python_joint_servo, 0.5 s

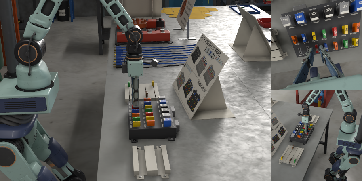R joints 1 24 4 122 -3 34 1, 428 21 887, 0 1 -100, 7 -100 -1, 23. Torso joints 351. Base. Camera 387 -1618 1558, 2 93 -36, 100 -4 -3
arm.servo_j([0.018, 0.421, 0.077, 2.136, -0.045, 0.589, 0.021])
arm.gripper.move(0.023)
torso.move(0.351)
base.move(0.000, 0.000, 0.000)

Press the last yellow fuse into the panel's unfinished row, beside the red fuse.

arm.servo_j([-0.075, 0.438, 0.186, 2.013, -0.112, 0.703, -0.113])
